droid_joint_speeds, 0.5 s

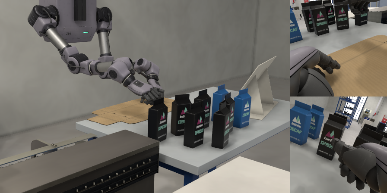R joints 44 -9 57 13 -50 -2, 750 -104 885, 20 34 -92, 97 9 24, 0, tips 64 96 80, 23 62 93, 5 63 97, -12 59 92, -30 54 79. L joints 12 -8 99 26 -71 -4, 550 98 821, 0 -50 -87, -97 20 -12, 96, tips 16 11 123, 26 -104 125, 5 -107 125, -16 -105 122, -40 -102 103. Torso joints 426. Base. Camera 1880 -1417 1354, -65 72 -24, 74 67 3

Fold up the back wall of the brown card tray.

[-0.01, 0.00, 0.02, 0.00, -0.01, 0.00, 1.00, 0.000, 0.000, 0.000, 0.000, 0.000, 0.000, 0.000, 0.000, 0.000, 0.000, 0.000, 0.000, 0.000, 0.000, 0.000, 0.28, 0.10, -0.32, 0.22, -0.04, -0.16, 0.00, -0.003, -0.002, 0.001, 0.000, 0.000, 0.000, 0.000, 0.000, 0.000, -0.001, -0.002, -0.002, 0.000, 0.000, 0.000, 0.000, 0.000, 0.000, 0.000]
